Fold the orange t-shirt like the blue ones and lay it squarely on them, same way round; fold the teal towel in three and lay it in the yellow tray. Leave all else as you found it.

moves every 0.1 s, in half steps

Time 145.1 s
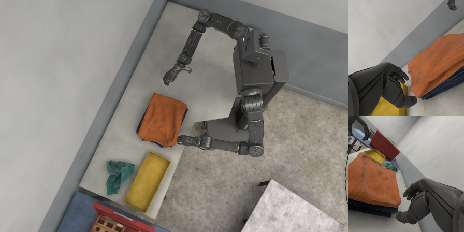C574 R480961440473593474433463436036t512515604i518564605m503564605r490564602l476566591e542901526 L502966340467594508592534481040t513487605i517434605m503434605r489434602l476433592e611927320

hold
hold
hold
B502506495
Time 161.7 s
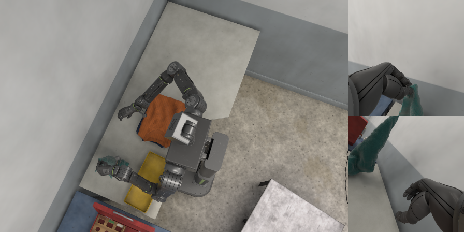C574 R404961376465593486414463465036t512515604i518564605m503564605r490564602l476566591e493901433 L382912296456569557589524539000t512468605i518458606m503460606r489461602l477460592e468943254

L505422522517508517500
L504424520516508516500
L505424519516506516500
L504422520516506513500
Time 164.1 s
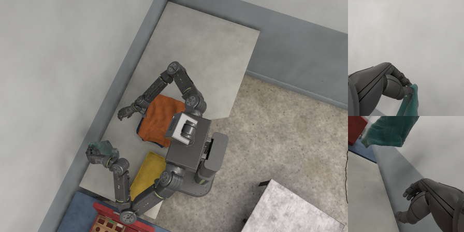C574 R404961376465593486414463465036t512515604i518564605m503564605r490564602l476566591e493901433 L382862308450544575586534537000t512468605i518458606m503460606r489461602l477460592e430901227

hold
hold
hold
hold
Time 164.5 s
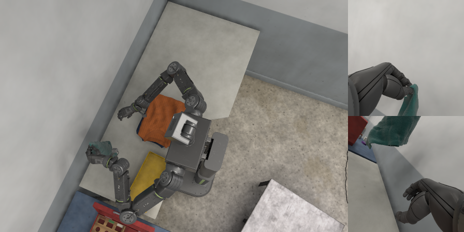C574 R404961376465593486414463465036t512515604i518564605m503564605r490564602l476566591e493901433 L382862308450544575586534537000t512468605i518458606m503460606r489461602l477460592e430901227

hold
hold
hold
hold
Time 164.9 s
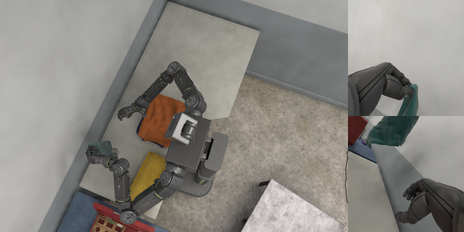C574 R404961376465593486414463465036t512515604i518564605m503564605r490564602l476566591e493901433 L382862308450544575586534537000t512468605i518458606m503460606r489461602l477460592e430901227

hold
hold
hold
hold
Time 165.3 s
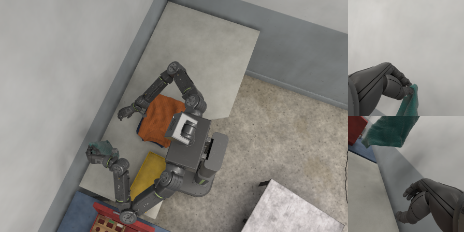C574 R404961376465593486414463465036t512515604i518564605m503564605r490564602l476566591e493901433 L382862308450544575586534537000t512468605i518458606m503460606r489461602l477460592e430901227

hold
hold
hold
hold
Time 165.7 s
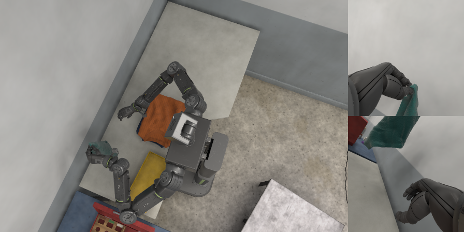C574 R404961376465593486414463465036t512515604i518564605m503564605r490564602l476566591e493901433 L382862308450544575586534537000t512468605i518458606m503460606r489461602l477460592e430901227

hold
hold
hold
hold
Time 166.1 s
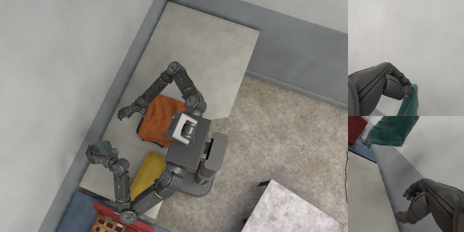C574 R404961376465593486414463465036t512515604i518564605m503564605r490564602l476566591e493901433 L382862308450544575586534537000t512468605i518458606m503460606r489461602l477460592e430901227

hold
hold
hold
hold
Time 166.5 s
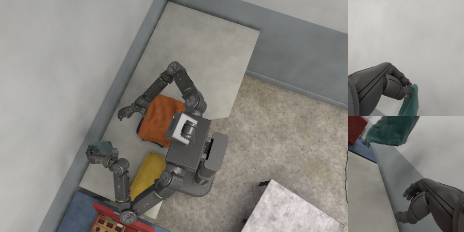C574 R404961376465593486414463465036t512515604i518564605m503564605r490564602l476566591e493901433 L382862308450544575586534537000t512468605i518458606m503460606r489461602l477460592e430901227

hold
hold
hold
hold
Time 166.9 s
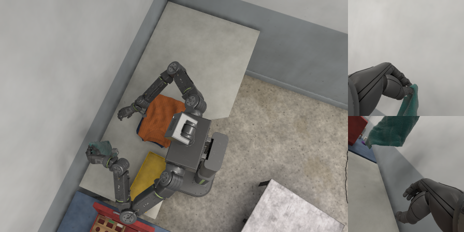C574 R404961376465593486414463465036t512515604i518564605m503564605r490564602l476566591e493901433 L382862308450544575586534537000t512468605i518458606m503460606r489461602l477460592e430901227

hold
hold
hold
hold
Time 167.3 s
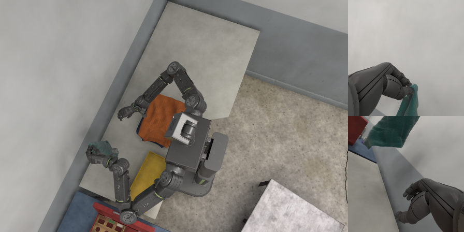C574 R404961376465593486414463465036t512515604i518564605m503564605r490564602l476566591e493901433 L382862308450544575586534537000t512468605i518458606m503460606r489461602l477460592e430901227

hold
hold
hold
hold
